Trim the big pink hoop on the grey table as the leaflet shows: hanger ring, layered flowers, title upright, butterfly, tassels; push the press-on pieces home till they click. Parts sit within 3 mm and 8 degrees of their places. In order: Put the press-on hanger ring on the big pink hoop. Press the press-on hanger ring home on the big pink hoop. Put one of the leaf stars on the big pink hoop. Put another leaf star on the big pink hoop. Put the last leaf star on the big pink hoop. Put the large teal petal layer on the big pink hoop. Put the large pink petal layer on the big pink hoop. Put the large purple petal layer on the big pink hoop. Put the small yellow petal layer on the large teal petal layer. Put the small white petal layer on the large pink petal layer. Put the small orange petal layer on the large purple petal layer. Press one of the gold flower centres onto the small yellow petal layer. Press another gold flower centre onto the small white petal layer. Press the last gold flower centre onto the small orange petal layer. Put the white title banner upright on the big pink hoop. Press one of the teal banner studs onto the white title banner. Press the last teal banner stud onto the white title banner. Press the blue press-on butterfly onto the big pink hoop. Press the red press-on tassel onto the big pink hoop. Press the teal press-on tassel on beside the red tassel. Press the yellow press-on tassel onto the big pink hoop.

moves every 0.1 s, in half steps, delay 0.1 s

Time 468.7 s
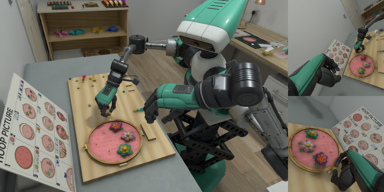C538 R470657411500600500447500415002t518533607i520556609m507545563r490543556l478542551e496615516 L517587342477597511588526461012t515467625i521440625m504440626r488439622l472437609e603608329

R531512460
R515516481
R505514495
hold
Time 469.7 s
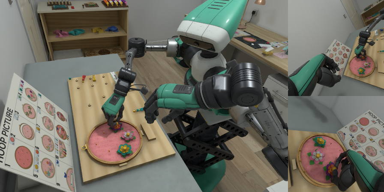C538 R477660402500600500447499415002t518533607i520556609m507545563r490543556l478542551e495616508 L517587342476597511588526461012t515467625i521440625m504440626r488439622l472437609e604608329

R500514500
R500510500
hold
hold
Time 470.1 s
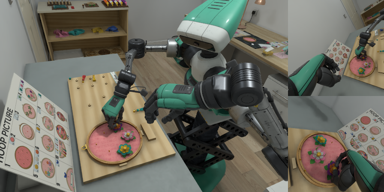C538 R477663402500600500447499415002t518533607i520556609m507545563r490543556l478542551e495617509 L517587341476597511588526461012t515467625i521440625m504440626r488439622l472437609e604608329

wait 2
R500502500t502512494i501489493m500500501r500500501
R500504500t502516491i502485490
R500508500t503517490i502484489
R500514500r500500499
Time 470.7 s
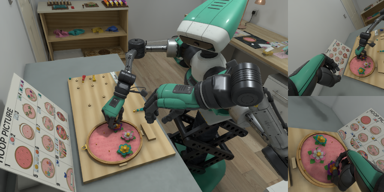C538 R477663402500600499447499415002t518533607i520556609m507545563r490543557l478542551e495617508 L517587342476597511588526461012t515467625i521440625m504440626r488439622l472437609e604608329

R500518502i503484490m500500499
R500522502502500499500
hold
R500518502t501517491
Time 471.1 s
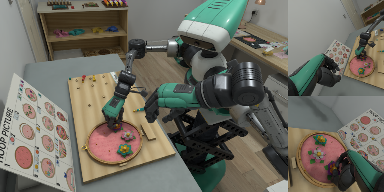C538 R477664402499600499448499415002t518533607i519557608m507545563r490543556l478542551e496618508 L517587342476597511588526461012t515467625i521440625m504440626r488439622l472437609e604608329

R500510502
R500502502
R500498502
R500494500
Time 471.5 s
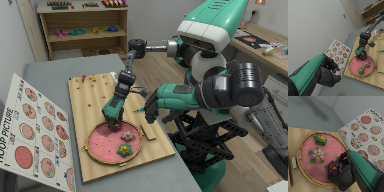C538 R477664402500600500447500415002t518533607i519557609m507545563r490543556l478542551e495618508 L517587341477597511588526461012t515467625i521440625m504440626r488439622l472437609e604608329

hold
R502494500
hold
hold
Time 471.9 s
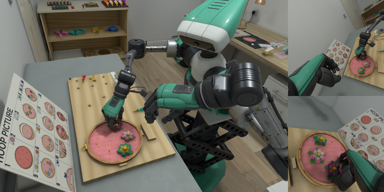C538 R477663402500600500447500415002t518533607i519556609m507545563r490543556l478542551e495617508 L517587342476597511588526461012t515467625i521440625m504440626r488439622l472437609e604608329

hold
R500502500t501509495i501491495
R500504500t500500499i500499500
Rt500499500i500501500
Rt500498500i500502500
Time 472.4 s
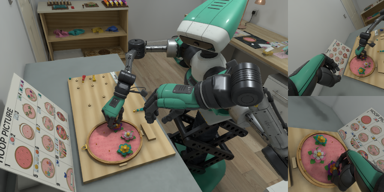C538 R477663402500600500448500415002t518533607i518556609m507545563r490543556l478542551e495617508 L517587342476597511588526461012t515467625i521440625m504440626r488439622l472437609e604608329

R500498500t500497500i500503500
R500494502t500496500i499507500m500499502r500499502l500499501
R500480508500502500500t500492499i499511499m500499506r500499504l500499504
R498470522500504500500t499488500i498514499l500499503
R492474556500508500500t499490501i499511499m500500506r500499506l501499505e502482550
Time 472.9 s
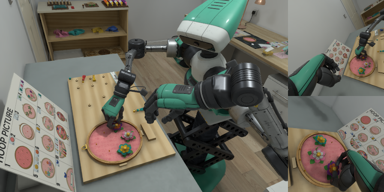C538 R477662403500600500447500415011t518528607i518564609m507544565r490542558l478541552e495617509 L517587341477597511588526461012t515467625i521440625m504440626r488439622l472437609e604608329

R486486587500514500500t499496500m500500506l500500503e506488580
R486494604500516500500r500499505l500500503e513496594
R485498606500516498500r500500502l500500502e519500594
R485500606500516498500m499500501r500500502e527500594
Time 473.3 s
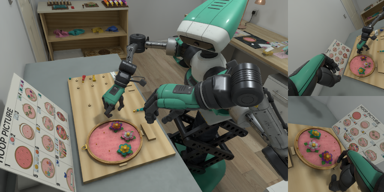C538 R475658419499600500440499420025t517519607i517574608m507544573r490541564l478540557e497615524 L517587342476597511588526461012t515467625i521440625m504440626r488439622l472437609e604608329

R485500608500516498500e534500591
R485500608502516499500m500500501l500500501e539500589
R485500608502516499500e544500584
R485500608502516500500e552498579
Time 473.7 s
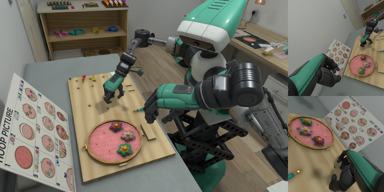C538 R471658441500600499431499428025t516519607i517575608m506544574r490541566l478540558e504615543 L517587342476597511588526461012t515467625i521440625m504440626r488439622l472437609e604608329

R485500608500516500500l501499501e559498577
R485498606500516498500e562496572
R485500606500516498500
R483498605502516500500
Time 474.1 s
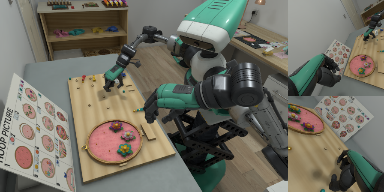C538 R468658464500600499423499437025t516519607i517575608m506544574r490541566l479539560e516614560 L517587342476597511588526461012t515467625i521440625m504440626r488439622l472437609e604608329

R485500608502516499500
R485498606500516498500
R485500606500516500500
R485500606500516500500
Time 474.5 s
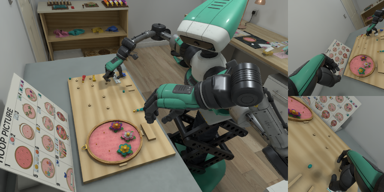C538 R465657487500600500416500446025t516519607i517575608m506544574r490541566l479539560e531614572 L517587342476597511588526461012t515467625i521440625m504440626r488439622l472437609e604608329

R484498603502516500500
R485500591502514500500
R489506576500512500500
R493512550
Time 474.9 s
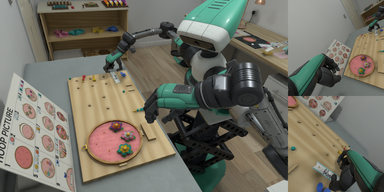C538 R462658508500600500410500456025t516519607i517575608m506544574r490541566l479539560e544612578 L517587342476597511588526461012t515467625i521440625m504440626r488439622l472437609e604608329

R498516524
R500512508
R500506502502502499500
R500500500
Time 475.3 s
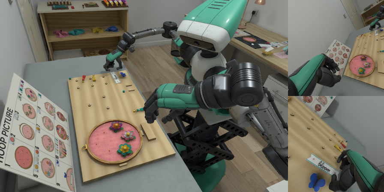C538 R461660515500600500409500459025t516519607i517575608m506544574r490541566l479539560e548612580 L517587342476597511588526461012t515467625i521440625m504440626r488439622l472437609e604608329

R500498500500500500500
R500498500
hold
hold
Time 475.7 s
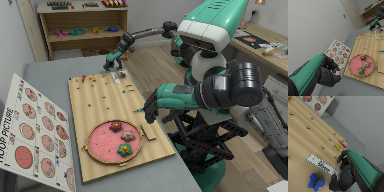C538 R461660515500600500409500459025t516519607i517575608m506544574r490541566l479539560e548612580 L517587342476597511588526461012t515467625i521440625m504440626r488439622l472437609e604608329

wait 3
R500502498
hold
R500500500
hold
R502502500
R502518500
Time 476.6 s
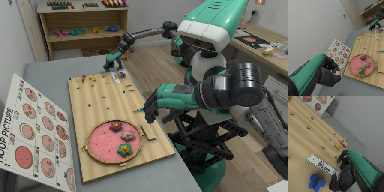C538 R461661515500600500409500459025t516519607i517575608m506544574r490541566l479539560e548612580 L517587342476597511588526461012t515467625i521440625m504440626r488439622l472437609e604608329

R500534500
R498534501
R500528500
R500518500
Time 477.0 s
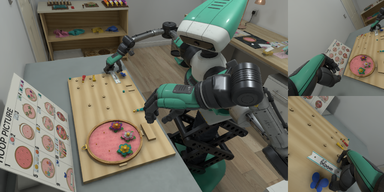C538 R461666515500600500409500459025t516519607i517575608m506544574r490541566l479539560e548613580 L517587342476597511588526461012t515467625i521440625m504440626r488439622l472437609e604608329

R502510500
R500504500
hold
hold
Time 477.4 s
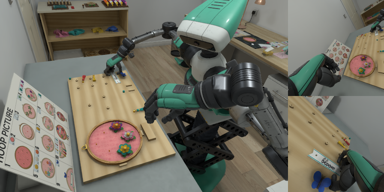C538 R461669515500600500409500459025t516519607i517574608m506544574r490541566l479539560e548613580 L517587342476597511588526461012t515467625i521440625m504440626r488439622l472437609e604608329

Ri499500500
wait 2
Rt500504500i500495500
hold
Ri501495500
Rt501502500i501495500
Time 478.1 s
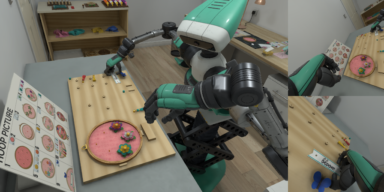C538 R461669515500600500409500459019t516523607i517570607m506544574r490541566l479539560e548613580 L517587342476597511588526461012t515467625i521440625m504440626r488439622l472437609e604608329

Rt501503500i501495500
Ri500495500
Rt500503499i500495500
Rt500500499i500499499
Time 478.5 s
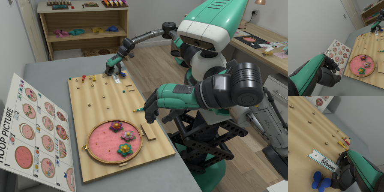C538 R461669515500600500409500459015t517525607i517565608m506544574r490541566l479539560e548613580 L517587342476597511588526461012t515467625i521440625m504440626r488439622l472437609e604608329

Rt500503498i501497498m500500498r500500498l500500498
Rt500505498i501495497m500500497r500500497l500500497
Rm500500497l501500497
Rt500506498i501492498m500500497r500500497l501501497
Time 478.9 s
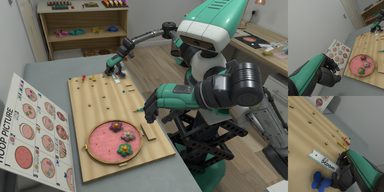C538 R461669515500600500409500459014t517525607i518566608m506544572r490541564l479539558e548613580 L517587342476597511588526461012t515467625i521440625m504440626r488439622l472437609e604608329

Rm500500497r500500497
Ri501492497m500500497l500500498
Rm500500497r500500497l500500498
R500494500
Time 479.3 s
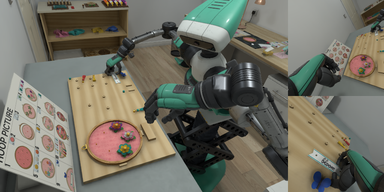C538 R461669515500600500409500459014t517525607i517566608m507544568r491540561l479540555e548613580 L517587342476597511588526461012t515467625i521440625m504440626r488439622l472437609e604608329

R499478496m500500497r499500497l500501498
R495472480
R489482456498498501500m500500497r500501498l500501498
R486498451
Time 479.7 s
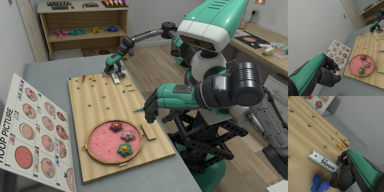C538 R460665512500600500409500459014t517525607i517566608m507544565r490540558l479541552e546613579 L517587342476597511588526461012t515467625i521440625m504440626r488439622l472437609e604608329

R489514464
R495520480m500501499r499501499l500501499
R498518493
R500512500
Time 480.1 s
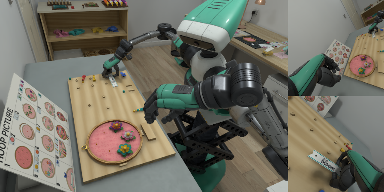C538 R458668505499600499409499458014t517525607i517566608m507544563r490542556l478542551e540614577 L517587342477597511588526461012t515467625i521440625m504440626r488439622l472437609e604608329

hold
hold
R500502500t500504498i501494498r500501500
Rt500501499i500498499
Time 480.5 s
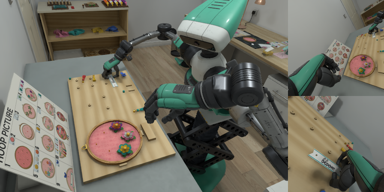C538 R458669505499600499409499458015t517526607i517566608m507545563r490542556l478542551e540615577 L517587342476597511588526461012t515467625i521440625m504440626r488439622l472437609e604608329

Rt500499500i500501500r500499500
R500500500t500498500r500499500
Rt500497500i500502500
R500494500t500497500i500503500
R502476499t499494501i499507500m500500502r500500501l500499501
R503458497t499495500i499507500m500499506r500498503l501497503
